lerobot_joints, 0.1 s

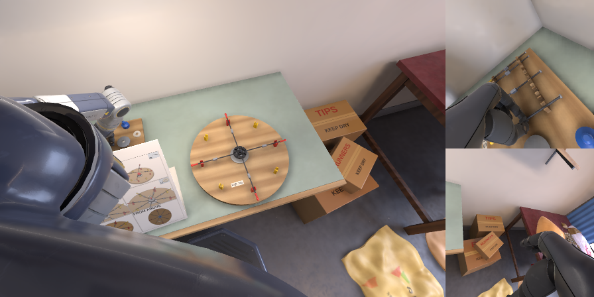R joints 91 85 -41 108 90 -102 14, 362 -400 1253, 0 0 -100, 100 0 0, 96, tips 15 -12 123, 21 106 124, 4 106 125, -13 107 122, -28 104 102. L joints 84 74 -129 75 -125 77 -35, 260 576 812, 0 0 -100, 67 -74 0, 0, tips 15 -37 124, 16 -55 126, 7 -44 74, -10 -41 66, -22 -39 59. Torso joints 663. Base. Head 25 62. Camera 90 28 1506, 42 20 -88, 42 -91 0
{"right_j1.pos": 91.0, "right_j2.pos": 84.9, "right_j3.pos": -41.5, "right_j4.pos": 108.4, "right_j5.pos": 90.4, "right_j6.pos": -102.0, "right_j7.pos": 14.3, "right_grip.pos": 100, "right_thumb_x.pos": 14.9, "right_thumb_y.pos": -12.1, "right_thumb_z.pos": 123.1, "right_index_x.pos": 21.1, "right_index_y.pos": 105.7, "right_index_z.pos": 124.2, "right_middle_x.pos": 3.9, "right_middle_y.pos": 106.3, "right_middle_z.pos": 125.3, "right_ring_x.pos": -12.5, "right_ring_y.pos": 106.7, "right_ring_z.pos": 121.6, "right_little_x.pos": -28.1, "right_little_y.pos": 104.4, "right_little_z.pos": 102.2, "left_j1.pos": 84.1, "left_j2.pos": 74.3, "left_j3.pos": -129.0, "left_j4.pos": 75.5, "left_j5.pos": -125.4, "left_j6.pos": 77.2, "left_j7.pos": -35.2, "left_grip.pos": 0, "left_thumb_x.pos": 15.3, "left_thumb_y.pos": -37.0, "left_thumb_z.pos": 124.3, "left_index_x.pos": 16.1, "left_index_y.pos": -54.9, "left_index_z.pos": 125.9, "left_middle_x.pos": 6.7, "left_middle_y.pos": -43.6, "left_middle_z.pos": 73.7, "left_ring_x.pos": -10.2, "left_ring_y.pos": -40.6, "left_ring_z.pos": 65.6, "left_little_x.pos": -21.5, "left_little_y.pos": -39.2, "left_little_z.pos": 59.2, "t1.pos": 663.5, "forward.pos": 0.0, "left.pos": 0.0, "turn_left.pos": 0.0, "pan.pos": 25.1, "tilt.pos": 62.0}

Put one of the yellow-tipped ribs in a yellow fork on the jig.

{"right_j1.pos": 91.0, "right_j2.pos": 84.9, "right_j3.pos": -41.5, "right_j4.pos": 108.3, "right_j5.pos": 90.4, "right_j6.pos": -102.0, "right_j7.pos": 14.2, "right_grip.pos": 100, "right_thumb_x.pos": 14.9, "right_thumb_y.pos": -12.0, "right_thumb_z.pos": 123.1, "right_index_x.pos": 21.1, "right_index_y.pos": 105.6, "right_index_z.pos": 124.2, "right_middle_x.pos": 3.9, "right_middle_y.pos": 106.3, "right_middle_z.pos": 125.3, "right_ring_x.pos": -12.6, "right_ring_y.pos": 106.7, "right_ring_z.pos": 121.6, "right_little_x.pos": -28.1, "right_little_y.pos": 104.3, "right_little_z.pos": 102.2, "left_j1.pos": 84.2, "left_j2.pos": 75.0, "left_j3.pos": -128.8, "left_j4.pos": 76.5, "left_j5.pos": -125.1, "left_j6.pos": 77.8, "left_j7.pos": -35.0, "left_grip.pos": 0, "left_thumb_x.pos": 15.4, "left_thumb_y.pos": -44.8, "left_thumb_z.pos": 121.9, "left_index_x.pos": 17.1, "left_index_y.pos": -47.3, "left_index_z.pos": 123.4, "left_middle_x.pos": 6.7, "left_middle_y.pos": -43.5, "left_middle_z.pos": 71.2, "left_ring_x.pos": -10.2, "left_ring_y.pos": -40.6, "left_ring_z.pos": 63.1, "left_little_x.pos": -20.6, "left_little_y.pos": -39.2, "left_little_z.pos": 56.3, "t1.pos": 663.6, "forward.pos": -0.1, "left.pos": 0.0, "turn_left.pos": 0.0, "pan.pos": 25.0, "tilt.pos": 61.9}
